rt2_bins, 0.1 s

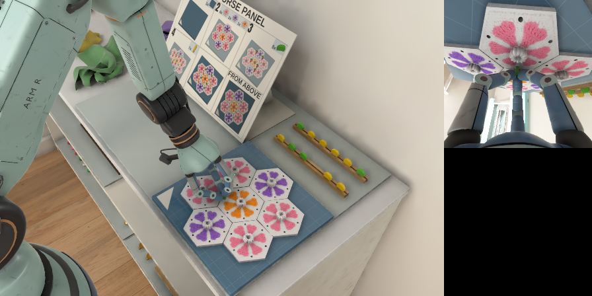R 405 10 49, 22 -48 -85, 98 10 20, 2, tips 0 -13 146, 8 4 145, -6 2 144. Base. Camera 74 -425 776, 41 54 -73, 79 -61 -1

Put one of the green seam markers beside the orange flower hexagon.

0 128 128 128 128 128 128 255 128 126 129 130 130 130 128 128 128 128 128 128
